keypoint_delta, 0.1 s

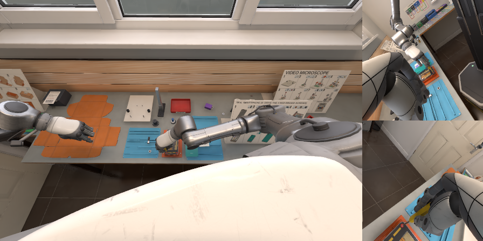R -89 716 232, -8 100 4, -95 -6 -32, 4, tips 17 38 133, 26 59 135, 8 58 135, -11 38 70. L -407 555 219, 17 98 0, -98 17 0, 0, tips 23 -48 87, 19 -52 135, 6 -47 80, -11 -44 71. Base. Head -18 60. Camera 828, 0 87 50, 100 0 0

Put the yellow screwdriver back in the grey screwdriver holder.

R502502508492499493509500482t503517494i497491496m499490495r500500500 L499500501501501499501501499t500500500i499500500m500500500r500500500 B500500500 E501500
